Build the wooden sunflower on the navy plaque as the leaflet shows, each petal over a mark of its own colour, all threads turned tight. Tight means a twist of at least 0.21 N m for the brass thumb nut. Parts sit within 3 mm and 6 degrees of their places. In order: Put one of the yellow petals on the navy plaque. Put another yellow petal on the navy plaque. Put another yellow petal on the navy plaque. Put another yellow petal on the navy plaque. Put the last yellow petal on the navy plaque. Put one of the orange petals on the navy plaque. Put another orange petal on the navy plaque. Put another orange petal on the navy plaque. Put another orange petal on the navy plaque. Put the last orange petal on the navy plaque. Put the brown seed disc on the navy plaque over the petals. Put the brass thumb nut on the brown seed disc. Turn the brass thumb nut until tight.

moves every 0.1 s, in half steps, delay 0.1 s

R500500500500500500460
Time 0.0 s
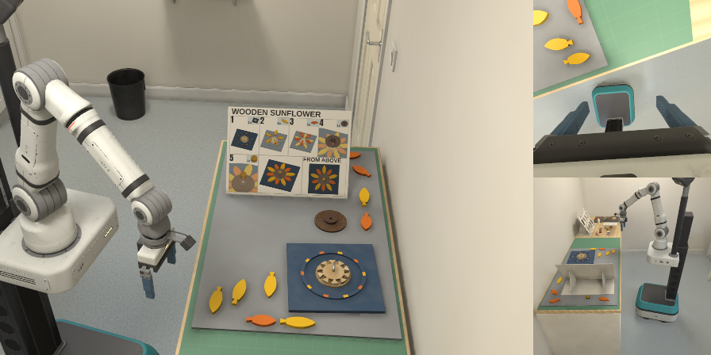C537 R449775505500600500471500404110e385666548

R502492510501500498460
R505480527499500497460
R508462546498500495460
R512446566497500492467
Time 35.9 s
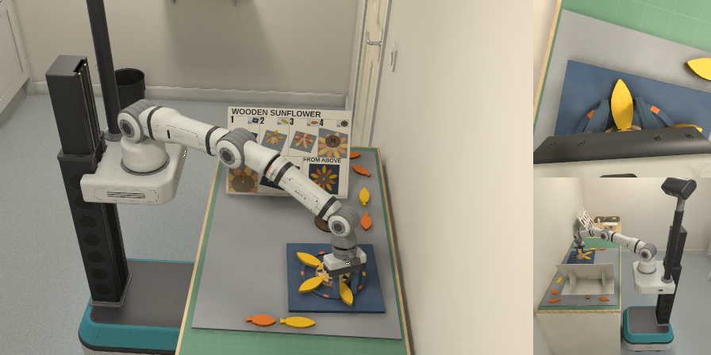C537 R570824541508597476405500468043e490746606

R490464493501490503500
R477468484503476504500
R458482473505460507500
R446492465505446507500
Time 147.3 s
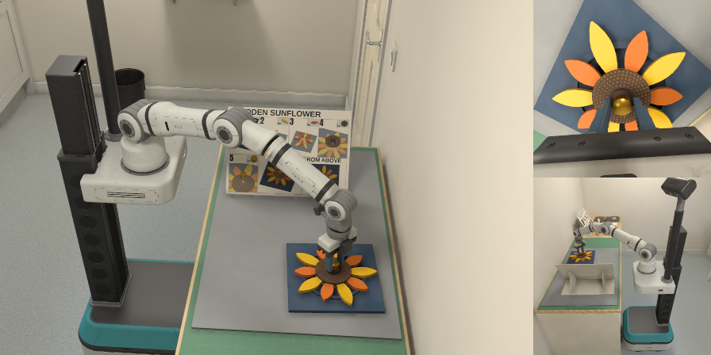C537 R563818562500600501576500565036e489731610

hold
hold
hold
R500500500500524500491
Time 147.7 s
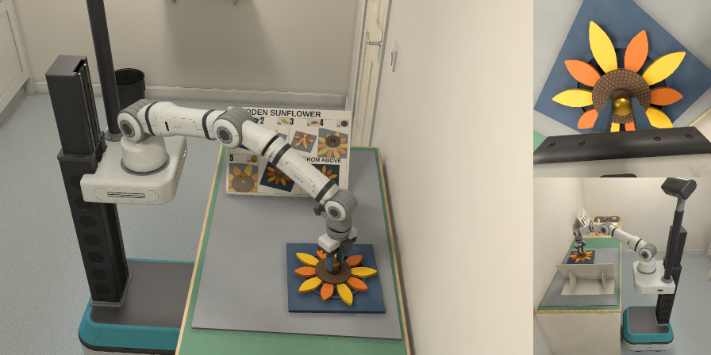C537 R563818562500600501576500565029e489731610

R500500500500568500500
R500500500500600500500
R500500500500610500500
R500500500500612500500
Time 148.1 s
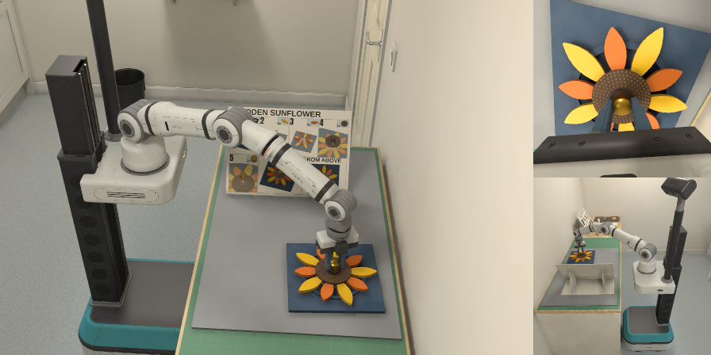C537 R563818562500600500598500519029e489731610

R500500500500614500500
R502500501500614500500
R502500501500612500500
R502500501502612501500
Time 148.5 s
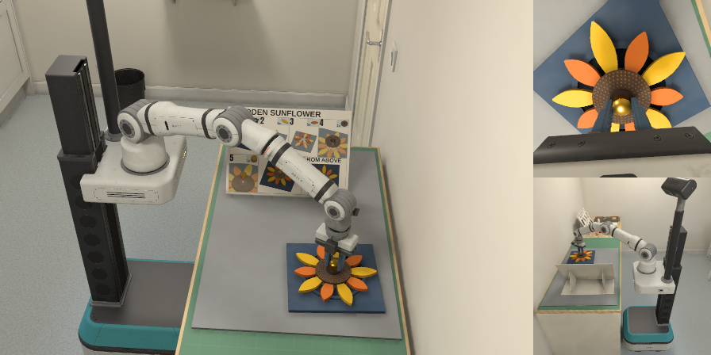C537 R563818562500600499574499432029e488730610

R502500501502612501500
R503500499500612500500
R503500499500612500500
R503500499502612501500
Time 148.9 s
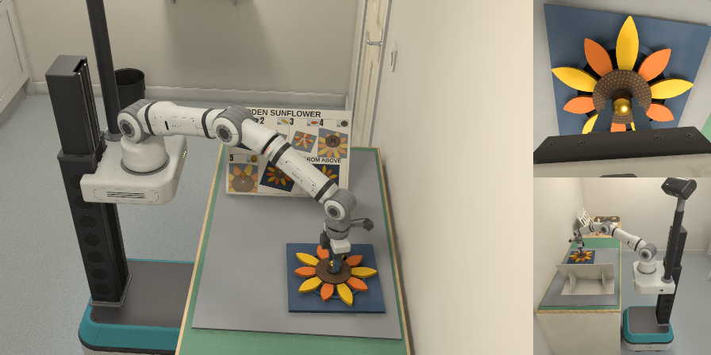C537 R563818562500600499501499400029e488731610

R503500499502612501500
R504500497500614500500
R504500497500614500500
R504500497500612500500
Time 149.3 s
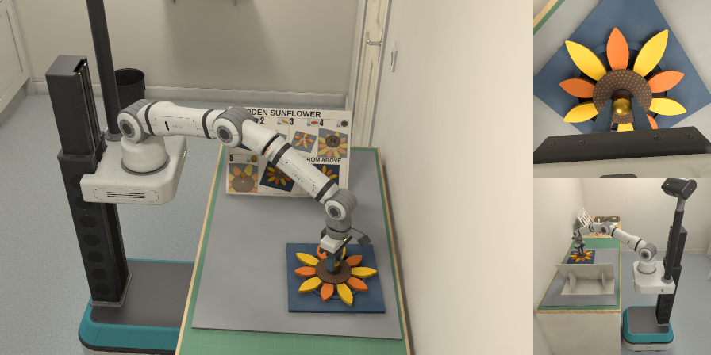C537 R563818562499600500434500424029e489731610

R502500496500612500500
R502500496500612500500
R502500496500612500500
R502500496500614500500
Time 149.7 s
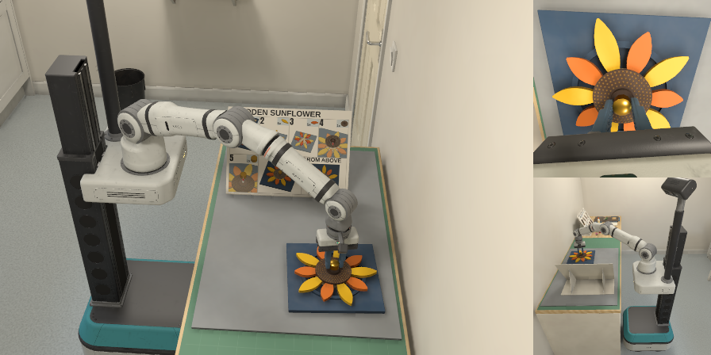C537 R563818562500600500400500496029e489731610

R500500496500614500500
R500500496500612500500
R500500496500612500500
R499500497500612500500
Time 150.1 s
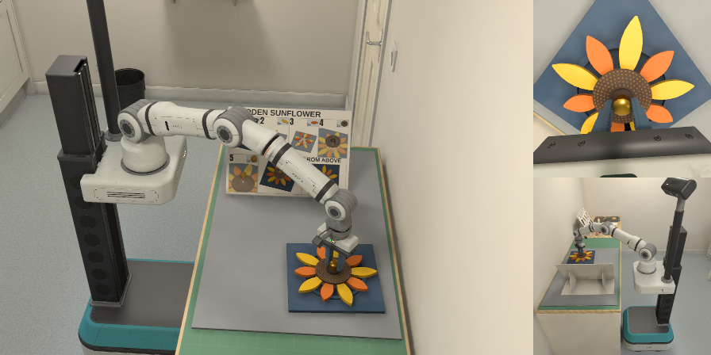C537 R563818562500600500437500578029e489731610

R499500497502612501500
R499500497502614501500
R499500497502614501500
R498500499502588501500
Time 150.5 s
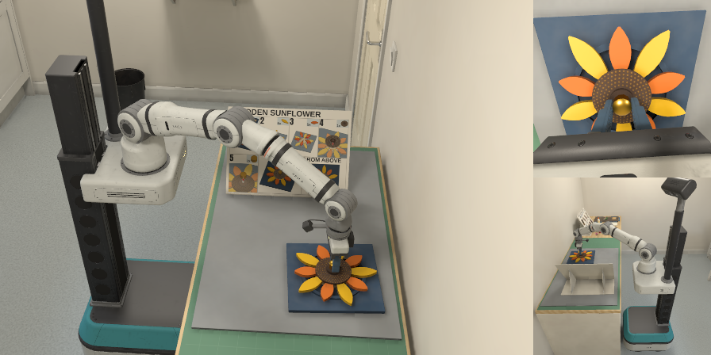C537 R563818562500600500515500599029e489731610

R498500499502544501500
hold
hold
R498500499500500500510
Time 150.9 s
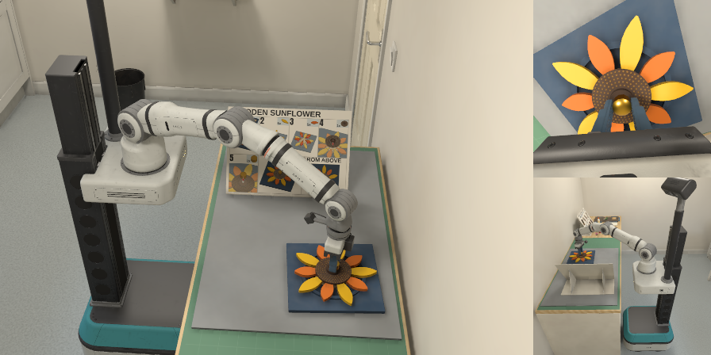C537 R563818562500600500534500594029e489731610

R498500499500500500507
hold
hold
R499498502500492500500
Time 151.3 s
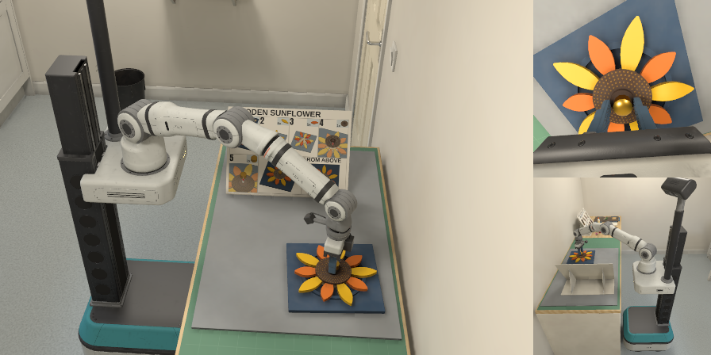C537 R563818562500600500534500594036e489731610

R500498500500454500500
R500500500500414500500
R500500500500394500500
R500500500500392500500
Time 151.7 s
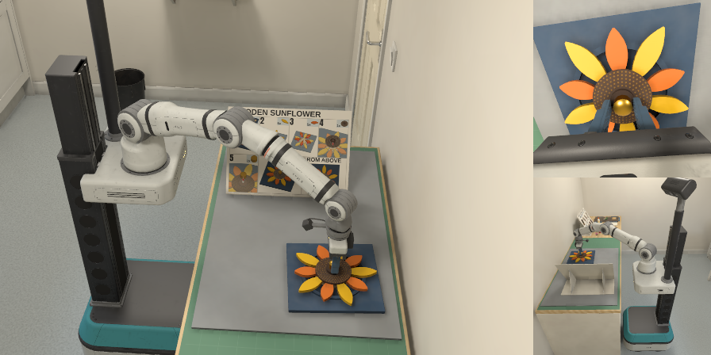C537 R563818562500600500482500598036e489731610

R500498500500390500500
R499500502500390500500
R499500502500390500500
R500500500500390500500
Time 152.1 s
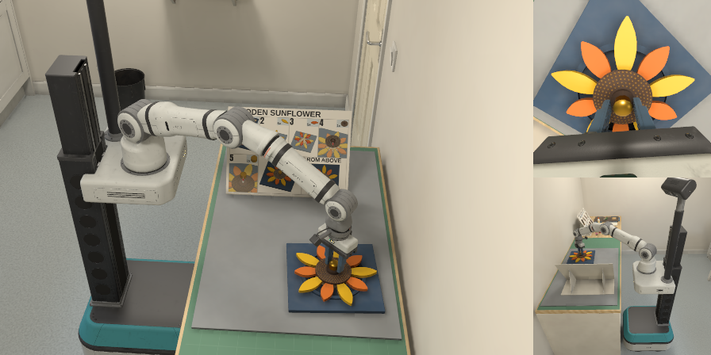C537 R563818562500600500417500556036e489731610

R500498500500390500500
R500500500500390500500
R500498500500390500500
R500500500500390500500
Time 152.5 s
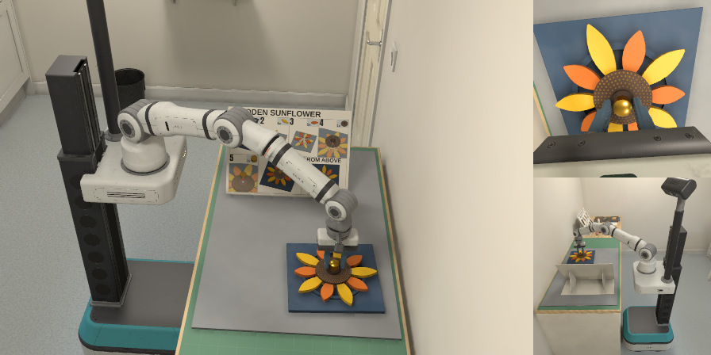C537 R563818562500600500402500479036e489731610

R500500500500390500500
R498500499500390500500
R498498499500390500500
R500498500500390500500
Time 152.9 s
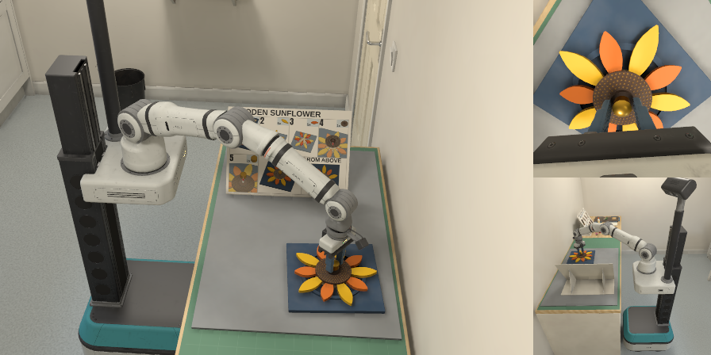C537 R563818562500600500440500420036e489731610

R500500500500390500500
R500500500500390500500
R500500500500390500500
R500498500500390500500
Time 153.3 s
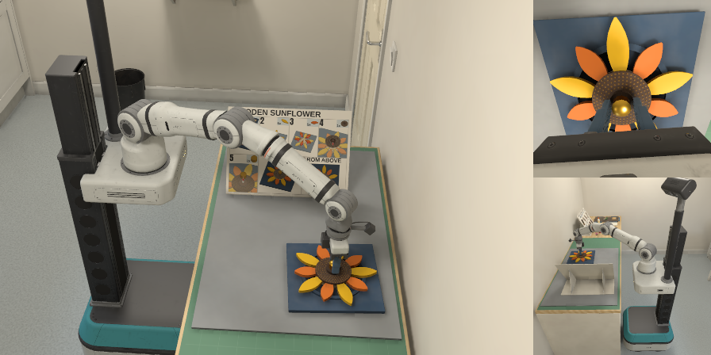C537 R563818562500600500526500403036e489732610

R499500502500392500500
R500500500500392500500
R500500500499390497500
R500500500499390497500
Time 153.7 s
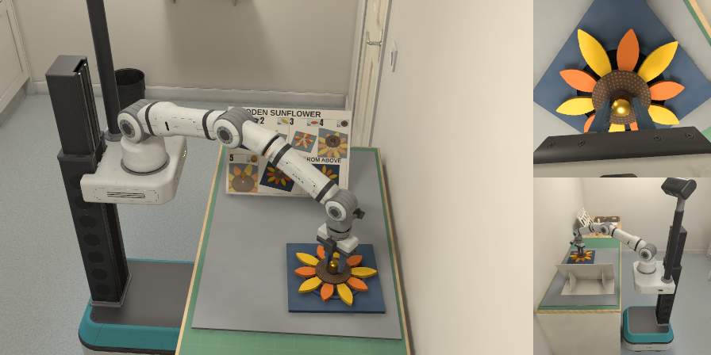C537 R563818562500600500582500442036e489732610

R498498499500390500500
R500498500500398500500
R500500500500434500500
hold
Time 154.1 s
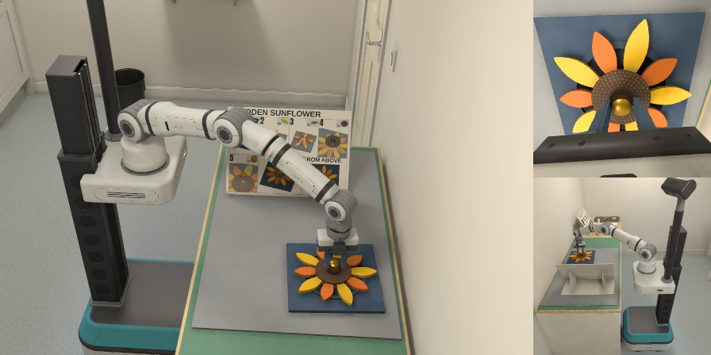C537 R563818562500600500599500516036e489731610

R500500500500496500500
R500500500500500500485
hold
hold
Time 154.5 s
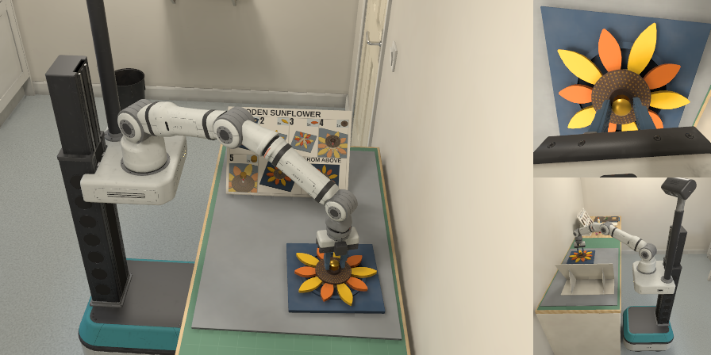C537 R563818562500600500598500518029e489731610

hold
R500498500500508500500
R500498500500544500491
R500500500500586500500
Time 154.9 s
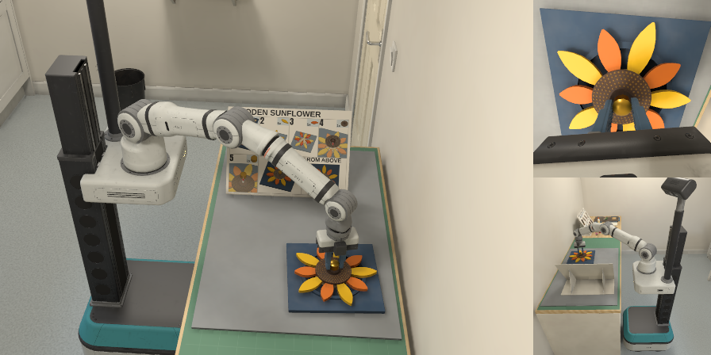C537 R563818562500600500600500506029e489731610

R500500500500606500500
R502500501500610500500
R502500501500610500500
R502500501500610500500
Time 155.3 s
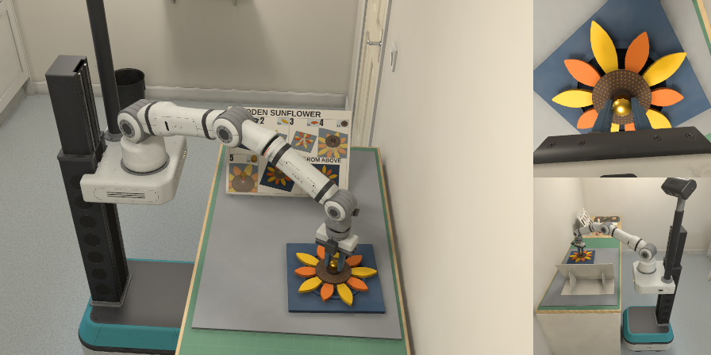C537 R563818562500600500574500433029e489731610

R502500501500610500500
R503500499500610500500
R503500499500610500500
R503500499500610500500
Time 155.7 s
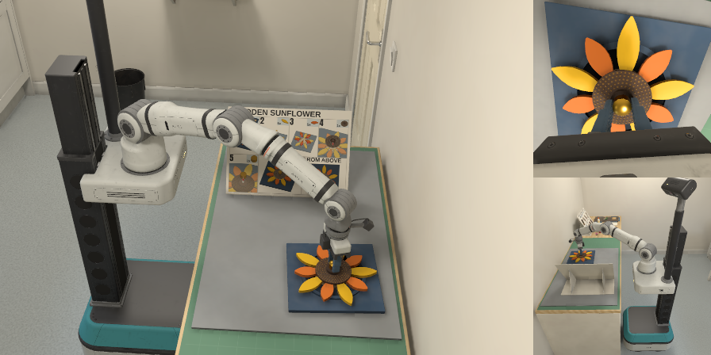C537 R563818562500600499503499400029e489731610

R503500499502610501500
R503500499502610501500
R504500497500610500500
R502500496500608500500
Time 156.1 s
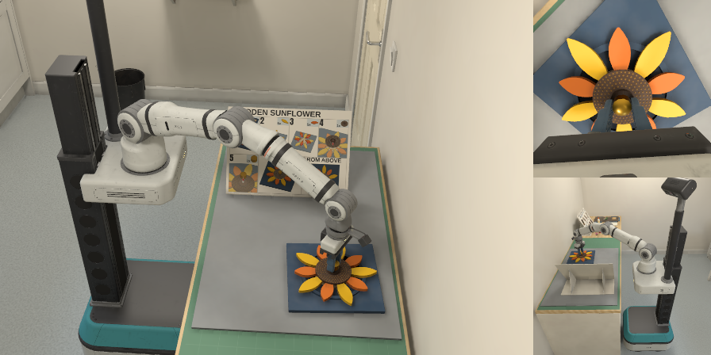C537 R563818562499600500430499428029e489731610

R502500496500610500500
R502500496500610500500
R502500496500610500500
R502500496500610500500
